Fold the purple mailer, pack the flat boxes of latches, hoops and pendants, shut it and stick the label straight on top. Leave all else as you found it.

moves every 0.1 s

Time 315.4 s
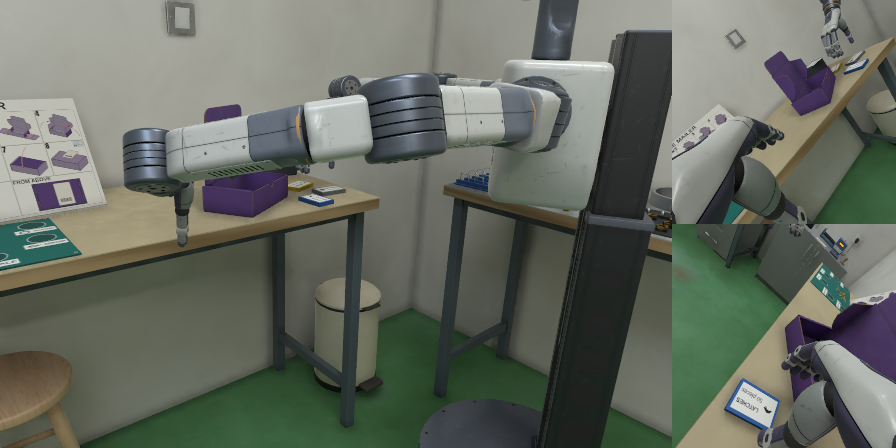C518 R491567579500600500429500430078t515500624i521593625m504593625r488594622l472595607e579518636 L439565453492589544517545412096t515512623i521396625m504393626r487393622l473399604e521517397

R513500520500505500500 B500500523
R513500520500504500500 B500500523
R513500520500504499500e519497509 B500500523
R514500521500505500500e520495509 B500500524
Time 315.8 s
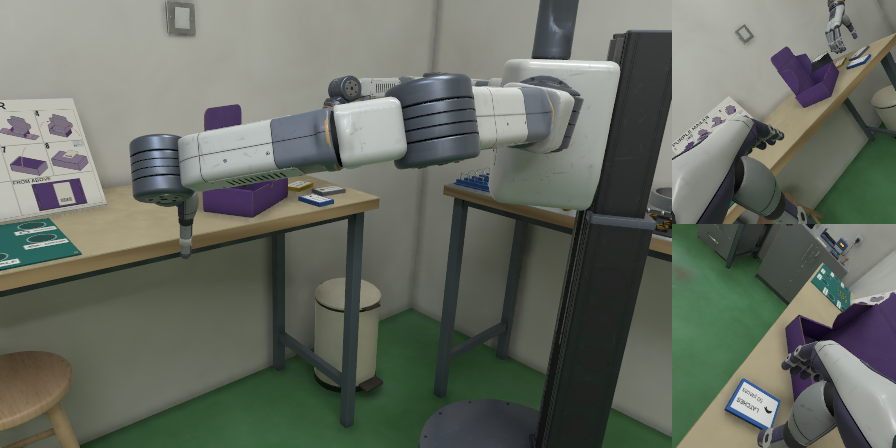C518 R491567579500600500429500430078t515500624i521593625m504593625r488594622l472595607e578518638 L443565439488589544524545414096t515512623i521396625m504393626r487393622l473399604e529517391

R514500521500505500500 B500500524
R514500521500505500500 B500500524
R513499521500505500500 B500500524
R514500521500505500500 B500500525
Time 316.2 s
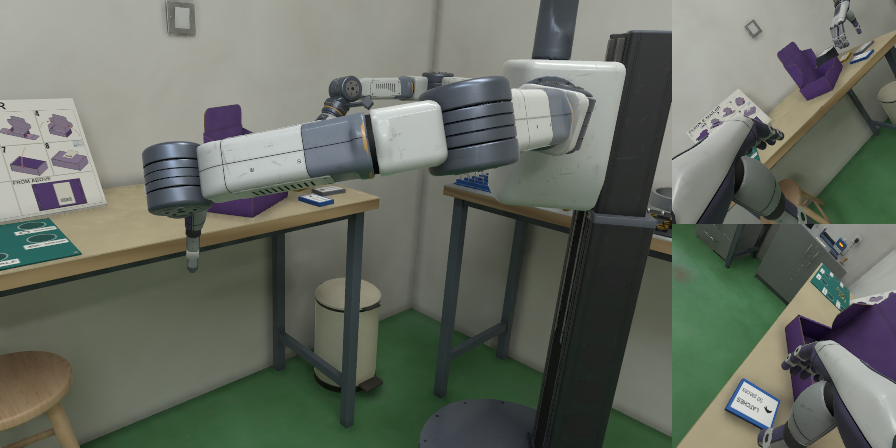C518 R491567579500600500429500430078t515500624i521593625m504593625r488594622l472595607e577518640 L449565426485589543530545416096t515512623i521396625m504393626r487393622l473399604e537517384

R514500522500505500500 B500500525
R514500521500505500500 B500500525
R514500522500505500500 B500500525
R514500522500505499500 B500500525
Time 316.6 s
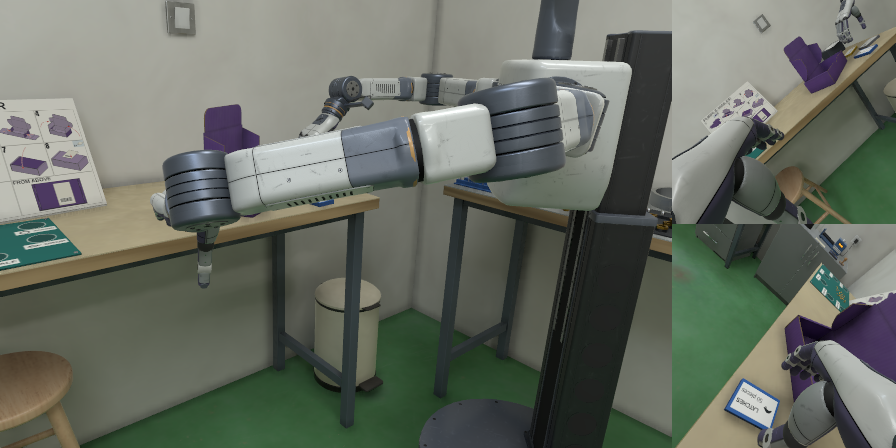C518 R491567579500600500429500430078t515500624i521593625m504593625r488594622l472595607e577518641 L455565413482589541537545419096t515512623i521396625m504393626r487393622l473399604e547517379

R514500521500505499500 B500500525
R515501521500505500500 B500500526
R515500522500505500500 B500500526
R514500522500505500500 B500500525
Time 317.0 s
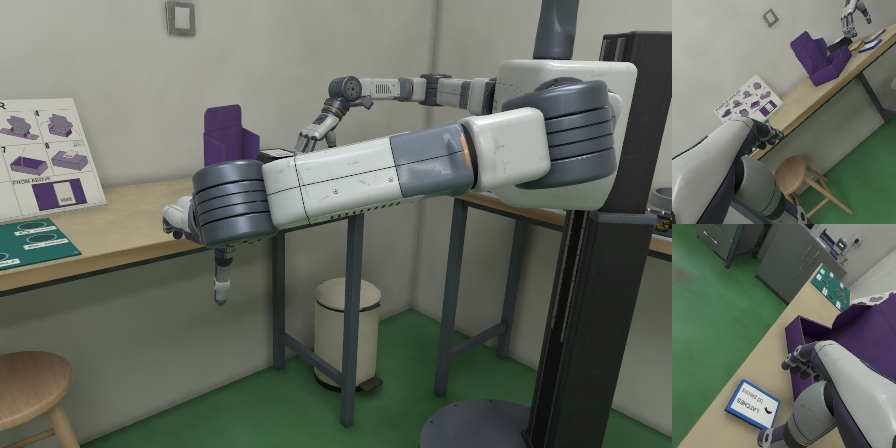C518 R491567579500600500429500430078t515500624i521593625m504593625r488594622l472595607e576519641 L462565402479589540542545421096t515512623i521396625m504393626r487393622l473399604e557517373

R514500522501505500500 B500500524
R514500521501505500500 B500500524
R513500521500505500500 B500500525
R513500521500505500500 B500500525
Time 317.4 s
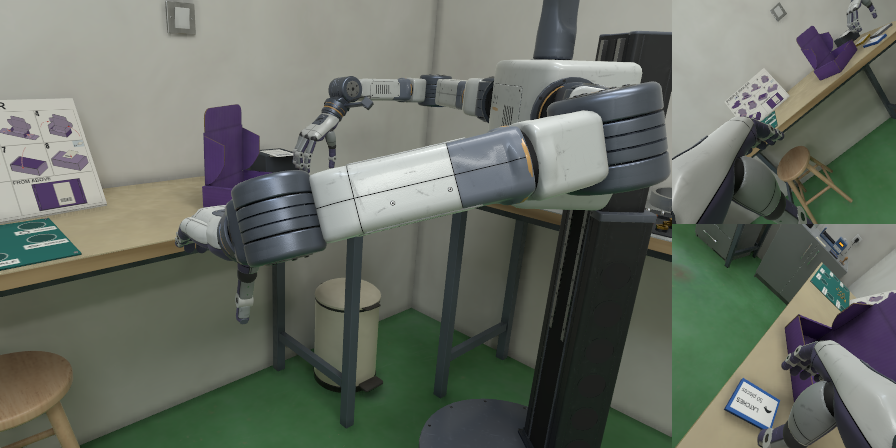C518 R491567579500600500429500430078t515500624i521593625m504593625r488594622l472595607e576519641 L471565389476589538549545425096t515512623i521396625m504393626r487393622l473399604e567517369

R513500520500504500500 B500500524
R514500520500504499500 B500500523
R513500520500505499500 B500500523
R513500520500505500500 B500500523
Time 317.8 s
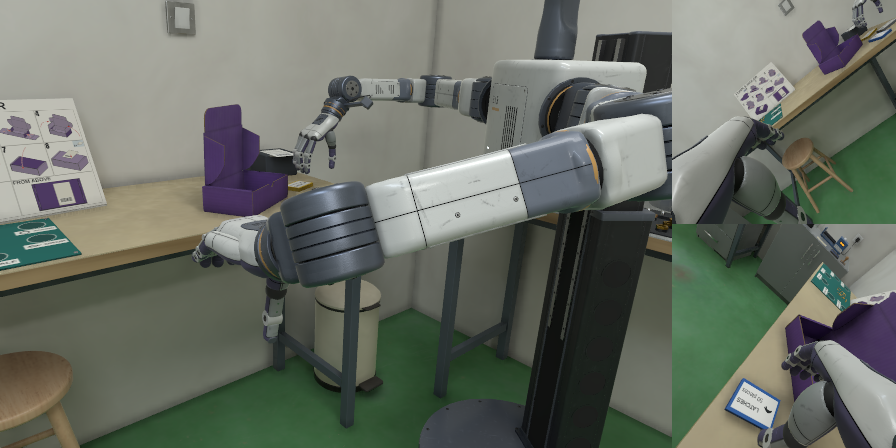C518 R491567579500600500429500430078t515500624i521593625m504593625r488594622l472595607e576520641 L478565380473589536553545428096t515512623i521396625m504393626r487393622l473399604e577517366

R513500520500505500500 B500500523
R513500519500504500500 B500500522
R512500519500504500500 B500500521
R511500518500504500500 B500500521
